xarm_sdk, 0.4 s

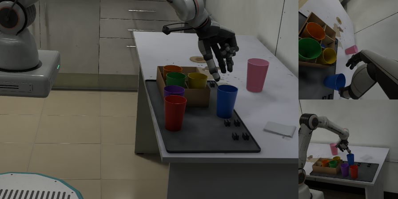R 773 2 163, 39 -21 -90, 46 89 0, 83, tips 21 14 177, 34 119 178, 9 119 178, -14 57 94, -30 55 85. Camera 452 -1637 739, 4 92 -39, 100 -2 6
arm.set_servo_cartesian([772.9, 2.0, 163.0, -179.7, 26.1, 152.4])
arm.set_gripper_position(521)
arm.move_thumb(21.3, 14.0, 176.7)
arm.move_index(34.2, 118.6, 178.3)
arm.move_middle(9.0, 118.8, 178.0)
arm.move_ring(-13.8, 56.9, 93.7)
arm.move_little(-30.5, 55.1, 84.8)

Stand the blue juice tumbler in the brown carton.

arm.set_servo_cartesian([793.5, -20.5, 151.6, -180.1, 26.9, 149.8])
arm.set_gripper_position(522)
arm.move_thumb(21.8, 13.9, 176.6)
arm.move_index(34.1, 118.9, 178.3)
arm.move_middle(9.0, 119.1, 178.0)
arm.move_ring(-13.8, 56.9, 93.6)
arm.move_little(-30.3, 55.1, 85.0)
